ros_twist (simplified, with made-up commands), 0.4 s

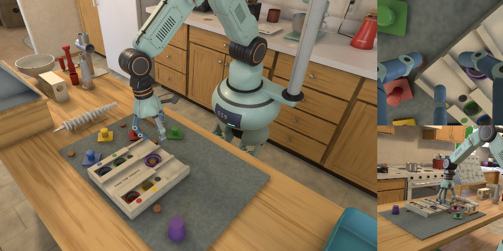R 481 -7 87, -10 16 -98, 94 34 -4, 54, tips 0 -35 147, 31 17 147, -30 17 147. Base. Camera 894 508 626, -59 -53 -61, -68 73 3

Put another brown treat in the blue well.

twist: {linear: {x: -0.061, y: -0.073, z: -0.030}, angular: {x: -0.37, y: -0.11, z: -0.50}}
gripper: {position: 0.054}
thumb: {thumb_x: 0.000, thumb_y: 0.000, thumb_z: 0.000}
index: {index_x: 0.000, index_y: 0.000, index_z: 0.000}
middle: {middle_x: 0.000, middle_y: 0.000, middle_z: 0.000}
cmd_vel: {linear: {x: 0.000, y: 0.000}, angular: {z: 0.000}}
